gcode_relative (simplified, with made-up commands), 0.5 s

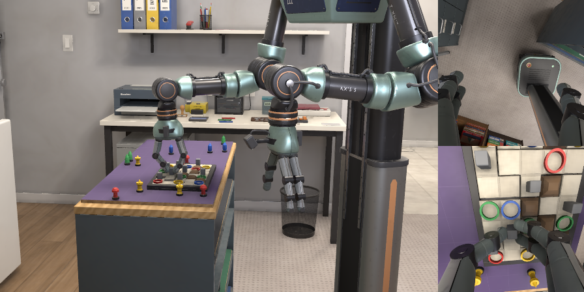R 416 -250 56, -6 2 -100, -93 36 6, 8, tips 0 -13 146, 12 12 147, -12 13 147. L 302 301 128, 0 0 -100, 0 -100 0, 126, tips 0 75 145, 12 -74 147, -12 -74 147. Base. Camera 748 1300 464, -29 -93 -21, -96 30 1

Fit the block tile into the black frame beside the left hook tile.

T1 G91 G1 X-0.2 Y-0.4 Z-6.2 A0.0 B0.0 C0.0 S0.0
T1 M100 (thumb) 0.0 -1.0 0.2
T1 M100 (index) 0.0 1.3 0.7
T1 M100 (middle) 0.0 0.1 -0.5
